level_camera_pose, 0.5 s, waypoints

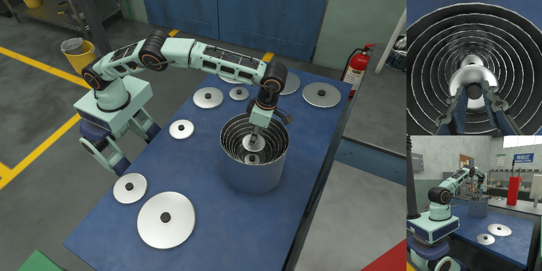R 116 766 608, -13 99 6, -41 0 -91, 25. Base. Camera 971, -7 77 64, 100 9 0
R529691402487599506459500409025 B500500500

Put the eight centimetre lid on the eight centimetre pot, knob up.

R529711402487599505459500409022
